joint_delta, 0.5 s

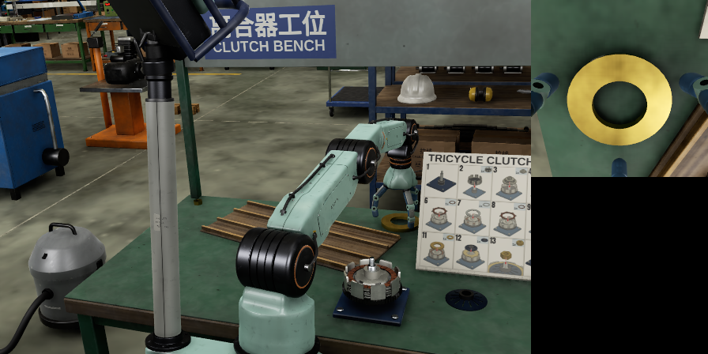R joints 10 62 29 2 80 -163, 665 -121 33, -1 0 -100, -89 45 0, 125, tips 0 -71 146, 61 35 147, -61 35 146. Torso joints 205. Base. Camera -992 -373 772, 87 35 -34, 35 -93 -7

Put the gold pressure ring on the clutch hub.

R500505517500478499501t500500500i501500500m499500500
